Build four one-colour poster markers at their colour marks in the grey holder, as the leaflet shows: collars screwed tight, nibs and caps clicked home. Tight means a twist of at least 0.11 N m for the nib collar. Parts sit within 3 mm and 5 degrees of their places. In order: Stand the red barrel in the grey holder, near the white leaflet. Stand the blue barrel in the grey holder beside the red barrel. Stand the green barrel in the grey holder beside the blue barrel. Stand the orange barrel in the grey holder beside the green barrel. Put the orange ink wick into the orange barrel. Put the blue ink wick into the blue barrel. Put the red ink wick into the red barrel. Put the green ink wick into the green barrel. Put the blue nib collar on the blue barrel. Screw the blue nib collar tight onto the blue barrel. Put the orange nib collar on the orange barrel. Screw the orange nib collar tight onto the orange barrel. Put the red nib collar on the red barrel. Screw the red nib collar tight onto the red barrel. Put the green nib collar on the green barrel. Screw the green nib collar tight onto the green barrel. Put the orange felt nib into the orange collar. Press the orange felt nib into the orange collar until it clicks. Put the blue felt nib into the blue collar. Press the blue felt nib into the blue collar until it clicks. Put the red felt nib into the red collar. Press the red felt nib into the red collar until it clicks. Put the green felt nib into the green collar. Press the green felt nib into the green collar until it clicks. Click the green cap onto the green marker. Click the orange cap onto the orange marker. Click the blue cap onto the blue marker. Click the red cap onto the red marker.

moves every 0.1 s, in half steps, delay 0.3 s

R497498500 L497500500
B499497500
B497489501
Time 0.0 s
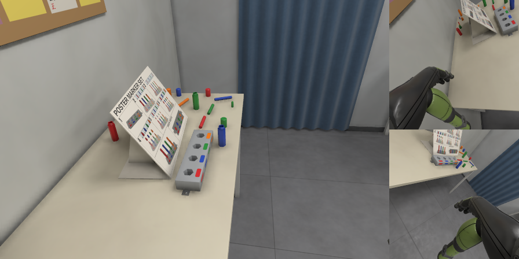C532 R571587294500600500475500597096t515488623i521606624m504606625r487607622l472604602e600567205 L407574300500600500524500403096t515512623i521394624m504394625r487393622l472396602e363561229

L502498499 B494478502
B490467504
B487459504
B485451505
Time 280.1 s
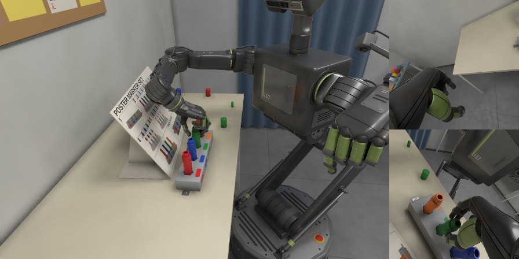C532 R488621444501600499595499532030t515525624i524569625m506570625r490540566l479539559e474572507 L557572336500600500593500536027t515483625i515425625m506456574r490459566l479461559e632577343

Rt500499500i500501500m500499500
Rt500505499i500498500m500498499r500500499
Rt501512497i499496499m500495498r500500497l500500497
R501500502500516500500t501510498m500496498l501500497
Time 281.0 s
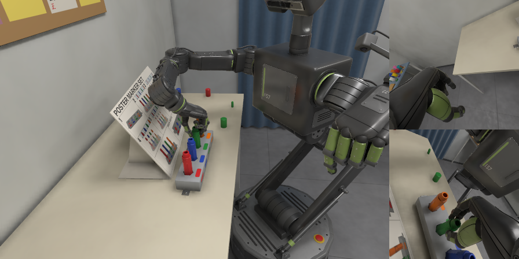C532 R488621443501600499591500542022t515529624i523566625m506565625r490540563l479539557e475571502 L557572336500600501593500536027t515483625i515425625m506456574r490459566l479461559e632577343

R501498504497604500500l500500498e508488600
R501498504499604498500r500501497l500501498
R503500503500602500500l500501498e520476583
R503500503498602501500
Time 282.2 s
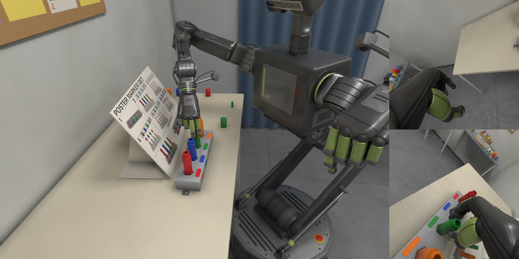C532 R488621444500600500496500400021t515529624i523565625m506565625r490542556l478542551e484553541 L557572336500600500593500536027t515483625i515425625m506456574r490459566l479461559e632577343

R501500502501580502500
R500502500500590503500e501464413
R500502500501600502500
R501500502501604502500e512464383
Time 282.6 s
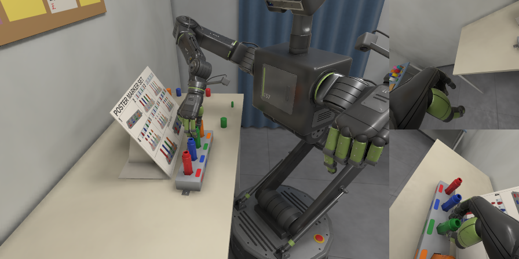C532 R489621444501600501448501415021t515529624i523565625m506565625r490543556l478542551e484549536 L557572336500600500593500536027t515483625i515425625m506456574r490459566l479461559e632577343

R501500502501602502500
R500500500501604502500e521482391
R500500500501604502500
R500498500501604502500
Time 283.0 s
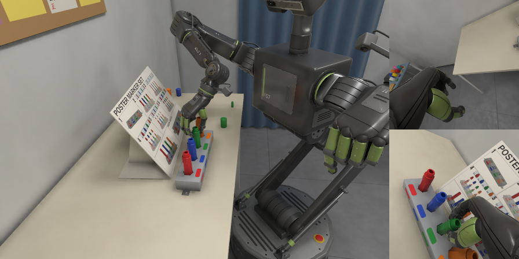C532 R489621444502600500404502471021t515529624i523565625m506565625r490543556l478542551e485541516 L557572336500600500593500536027t515483625i515425625m506456574r490459566l479461559e632577343

R500498500503602500500
R500498500503586500500e512510449
R500498500500562500500t502511497m500494498
R500498503500534500500t501505499i500498499m500498499
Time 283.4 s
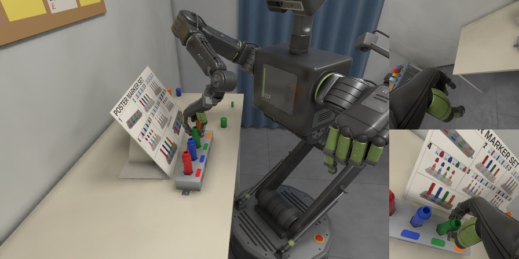C532 R489621444501600499412501547021t515529624i523565625m506565625r490543556l478542551e488540496 L557572336500600500593500536027t515483625i515425625m506456574r490459566l479461559e632577343

R500498503t500499500i500501500m500501500
Rt500497500i500503500m500503500
R501498502500496500500t500497500i500503500m500503500
R501498502500480500500
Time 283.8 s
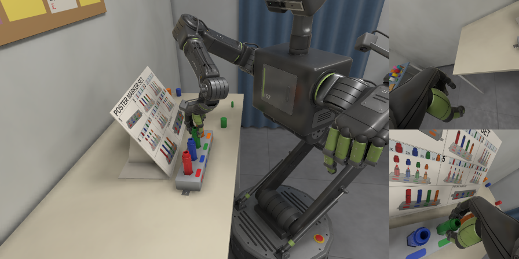C532 R489621443501600499444501583021t515529624i523566625m506565625r490543556l478542551e489542489 L557572336500600500593500536027t515483625i515425625m506456574r490459566l479461559e632577343

R500500503500460500500t500498500m500502500r500499501l500499501
R500500503500434500500t500498500r500499502
R501498504500412500500i500501500m500501500r500498506l501498505e493484545
R501498504500402500500t500498500r500499504l501499504
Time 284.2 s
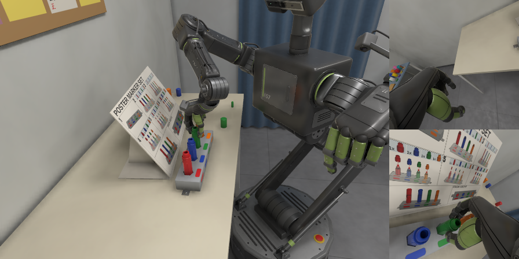C532 R489621443501600500440501580028t515526624i524569625m506568625r490543556l478542551e489542490 L557572336500600500593500536027t515483625i515425625m506456574r490459566l479461559e632577343

R501498504500398500500m500501500r500498507l501499506
R501500504500398500500r500499505e483506589
R500500503500400500500l500499504
R500500503500398500500r500500502l500500502e485526607
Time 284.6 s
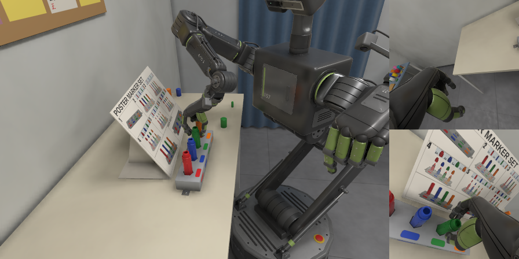C532 R489621444501600501405501531030t515524624i524570625m506570625r490541560l479540555e487540499 L557572336500600500593500536027t515483625i515425625m506456574r490459566l479461559e632577343

R500498503499400498500l500500501
R498498504499406498500e497534599
R498500504499414498500e506520576
R498498501499420498500
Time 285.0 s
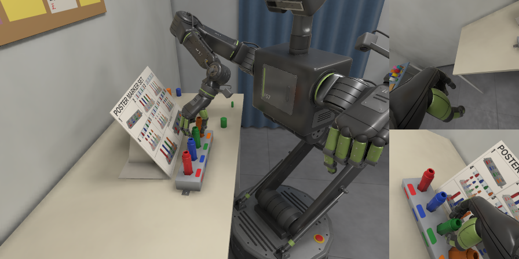C532 R489621444500600502411501454032t514523624i524570625m506570625r490540565l479539559e484543520 L557572336500600501593500536027t515483625i515425625m506456574r490459566l479461559e632577343

R498498501499428498500
R497500503499434498500
R496498501499436498500e485554520
R497496500499434498500e475580511
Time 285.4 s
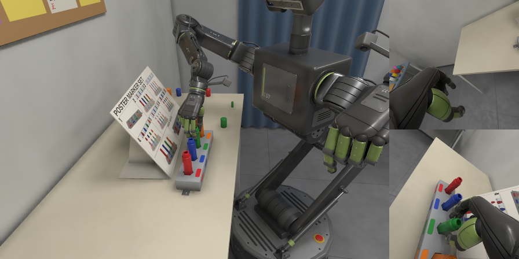C532 R489621444500600501459501409032t514523624i524570625m506570625r490540566l479539559e484548537 L557572336500600500593500536027t515483625i515425625m506456574r490459566l479461559e632577343

R497498503500430500500e472592500
R497500503498424501500e473588483
R497500503500412500500
R498500501500402500500
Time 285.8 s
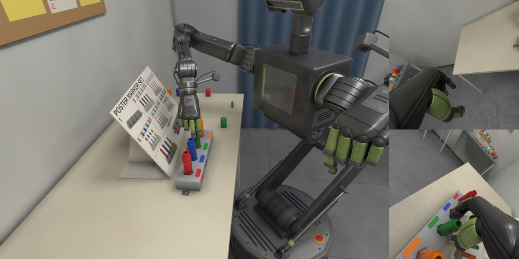C532 R489621444500600500507500400032t514523624i524570625m506570625r490540566l479539559e482560542 L557572336500600500593500536027t515483625i515425625m506456574r490459566l479461559e632577343

R500498500500396500500
R500498500500396500500
R500500500500398500500e490508407
R500500500500404500500t501504500i500497500m500496500
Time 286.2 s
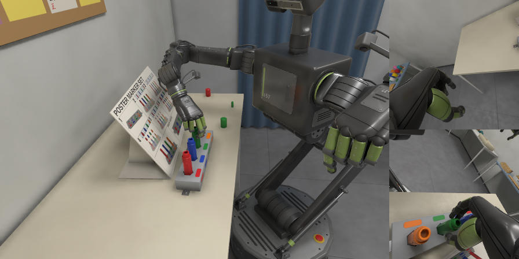C532 R488621444500600500566500424032t514523624i524570625m506570625r490540566l479539559e476574534 L557572336500600500593500536027t515483625i515425625m506456574r490459566l479461559e632577343

R498498501500422503500
R498498501500446503500i500497500m500496500
R500498503501474502500t500503500i500497500m500496500
R500500503501492502500i500497500m500496500
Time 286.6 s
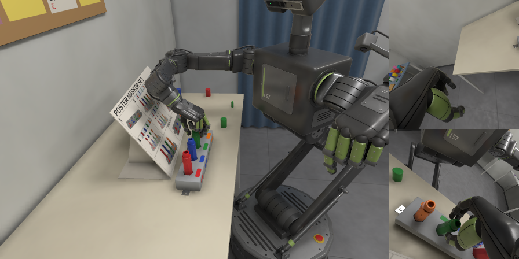C532 R488621444501600499600499490031t515524624i524569625m506570625r490540566l479539559e473578515 L557572336500600500593500536027t515483625i515425625m506456574r490459566l479461559e632577343

Rt500498500i500497500m500496500
Rt500501500i500501500m500499500
R501500502501508502500t501508498i499498499m500498498r500500499l500500499
R500500503500526500500t501517496i499495499m500495498r500500497l501500497e499490524
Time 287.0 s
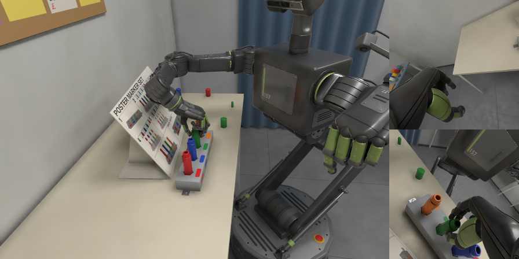C532 R488621444501600499599499516024t515527624i524566625m506565625r490540566l479539559e473578509 L557572336500600500593500536027t515483625i515425625m506456574r490459566l479461559e632577343

R501500504500550500500t501515497
R501498504500578500500t501514496i499493498m500493497r500500497
R501498504498596501500t502515496i499492498m499491497r500500497l501500498
R501500504498602501500t502518494i499491497m499490496l500500498e510488590
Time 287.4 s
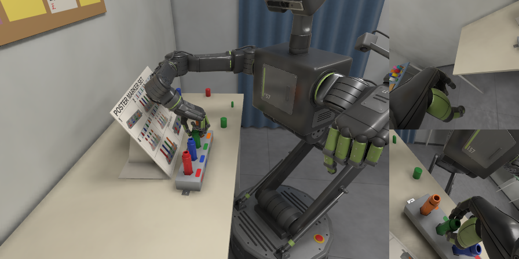C532 R488621444500600499600500502021t515529624i524566625m506565625r490540564l479539558e473577514 L557572336500600501593500536027t515483625i515425625m506456574r490459566l479461559e632577343

R501498504499604498500r500500497l500500498
R503498503499602498500r500500497l500500498
R503498503498598501500l500501498e523458562
R503498503498588501500
